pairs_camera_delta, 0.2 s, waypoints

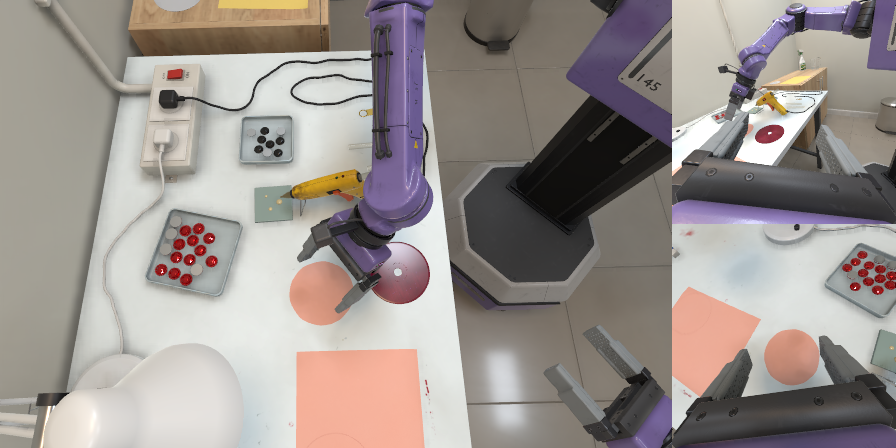R -17 89 688, -48 63 61, -60 -75 29, 94. L 328 177 571, -56 -75 36, 79 -36 50, 94. Camera 779, -1 -34 -94

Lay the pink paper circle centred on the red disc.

R: position x=-1 y=+9 z=+18 rotation rx=+2.2 ry=+2.3 rz=+0.5 | L: position x=+0 y=-1 z=+0 rotation rx=+0.0 ry=+0.0 rz=+0.1
